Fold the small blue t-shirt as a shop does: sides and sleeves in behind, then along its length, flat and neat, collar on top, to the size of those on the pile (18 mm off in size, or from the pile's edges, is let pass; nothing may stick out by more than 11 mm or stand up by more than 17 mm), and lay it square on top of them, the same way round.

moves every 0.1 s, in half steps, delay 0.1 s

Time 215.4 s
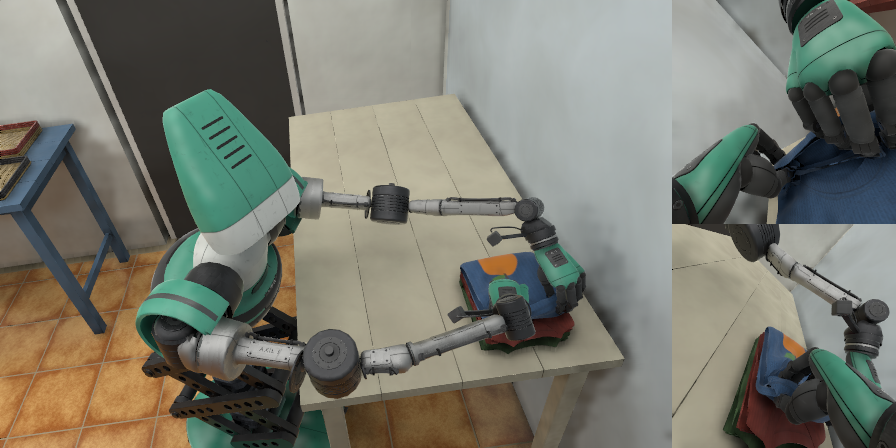C540 R565720421513597521513477597003t516539623i523558626m504557625r488553623l472552609e478683370 L597720424514598483471521593000t514459623i516443626m504445625r488451621l473450609e512693490

Rt503526488 Li503520492m500509496
Rt501516494i497490496m500497498r499504499l499506501 Lt503484493i504512495m500502498r499494501l498493501
R499500498t500495500i498506499m500510500r500513500l499514501 L501498497t502506500i503496499m500489500r499486501l498486502
R498500497497500499500t499480502i499514500m500518500r500518500l500522500 L501498495t501521501i503479500m501481500r500477501l499476501
Rt500477502i500517500m500516500r501519499l501516500 Lt499525502i501482500m501483500l501480499
R500498496t500482501i500514500m500510500r500511499l501509499 L501500497i501486499m500488500r501490499
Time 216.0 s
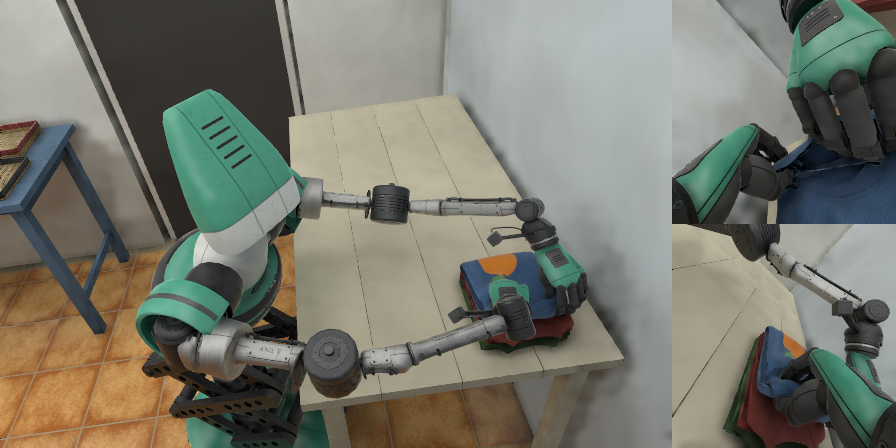C540 R565720421513597520513478597016t515533623i521564625m504566625r487565623l471566610e478683370 L597720423514598483471521593014t516465623i520437626m504435625r487438622l471436611e512693489

R499498494498500501500t500494500i500506500r500506499l501506499 L501500497499498498500t500511500i501497499m500495500r500493499l501494499
L501500495
R498498497 Lr500497500
R500500496497500499500 L500498496
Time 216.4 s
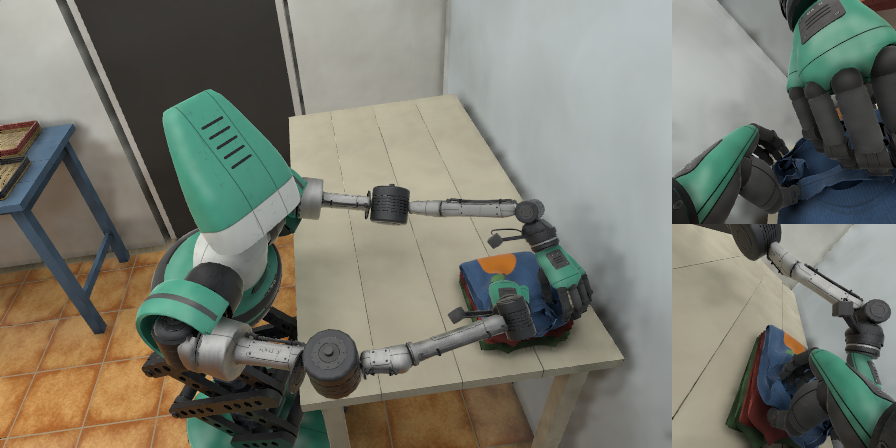C540 R565720420513597519513479597044t515517625i521576625m504576625r487576622l472578609e478683370 L598720422515597483470521593046t515485624i521424625m504424625r487424622l472422609e512693489

R499500494 L501498495
L501498495498500501500t500496500i500501500m500501500r500504500l500504500
R499498494498500501500 Lt501489500i500504500m500502500r500505500l500505500
L500500496t501484498i500507499m500504499
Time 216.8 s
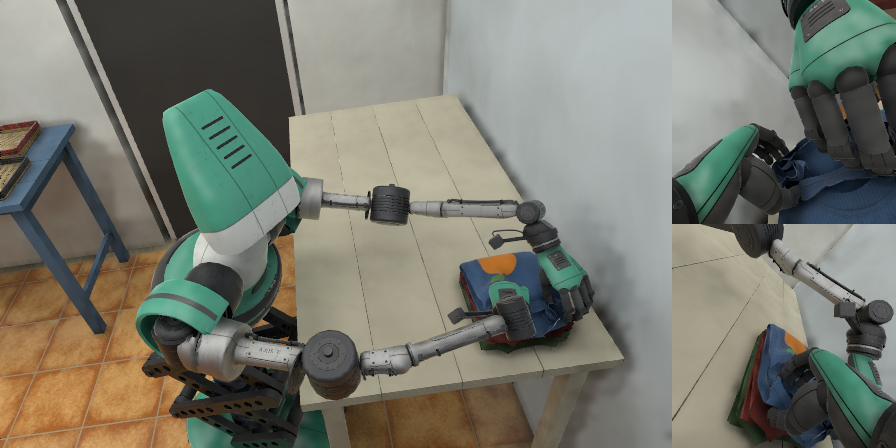C540 R565720419513597518513480597044t515517625i521576626m504576625r487577622l473578609e478682369 L598720421515597482470522593044t515484624i521425625m504424625r488426622l472424609e512692487

R498498497498500501500 L501500495499498498500m500504499r500503500l500503500
R498500497497500499500 Lt500494499i500504500m500504500r500504500l500504500
R499498494 L501500497t500501500r500505500l500504500
R500498496 L501498497t499503501l500504500
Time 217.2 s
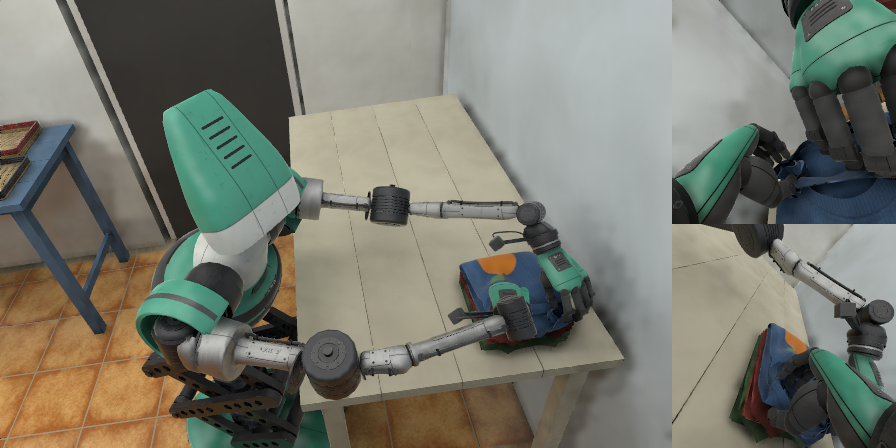C540 R564720418513598517513482598044t515517625i521576626m504576625r487577622l473578609e478682369 L598720420515597482469522592025t516470623i521431625m504429625r488431622l472429609e512692487

R499498498498500501500 L501498497m500502500r500504500l501504500
Lt500502501
Lt500502501
Ll500501500
